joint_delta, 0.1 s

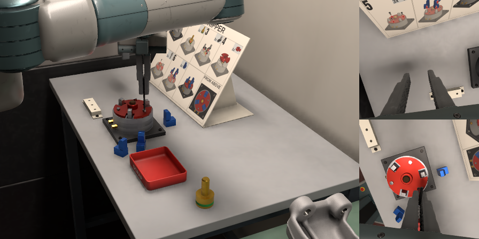R joints 89 2 -104 93 -92 76 -142, 533 106 144, 0 0 -100, 79 -61 0, 4. L joints 66 52 -67 93 76 -94 -158, 629 379 147, 0 0 -100, -27 -96 0, 39. Torso joints 842. Base. Camera -148 -961 735, 53 70 -48, 80 -60 1

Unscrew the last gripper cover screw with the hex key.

R506499496500508497832496 L502500501501501498500500 T498 B500500500
